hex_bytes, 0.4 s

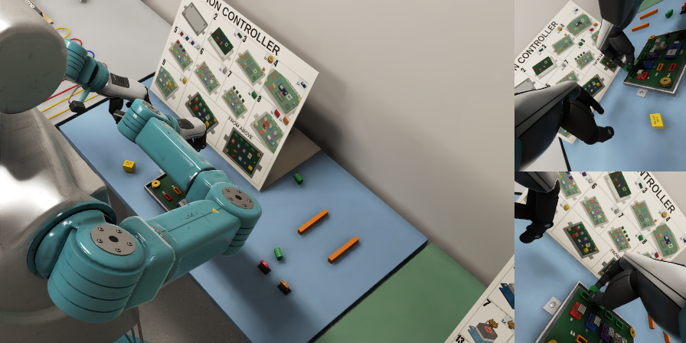R -132 1053 890, 2 100 2, 75 -3 66, 1, tips 16 35 124, 16 57 125, 7 45 62. L -259 1036 974, 2 100 0, -96 2 -30, 18, tips 15 -23 124, 15 -70 125, 6 -43 74. Base. Camera 1917, 1 78 63, 100 -1 0

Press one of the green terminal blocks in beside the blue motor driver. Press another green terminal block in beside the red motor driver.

81180486281280D816FFF800800800800800800800800800800800800800800800CED800800800800800800800800800800800800
